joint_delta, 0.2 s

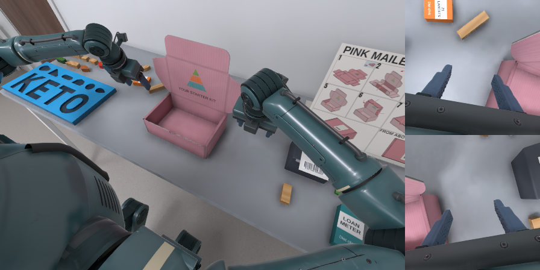R joints 94 56 -86 115 76 -86 62, 486 -230 886, 37 -2 -93, -5 -100 1, 73. L joints 93 52 -85 114 74 -87 68, 493 212 885, 38 3 -92, 11 -99 1, 70. Torso joints 258. Base. Camera 114 -257 1303, 53 29 -80, 46 -89 -1

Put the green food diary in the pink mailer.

R492555511447536499395536 L495495506382529501417530 B500500500
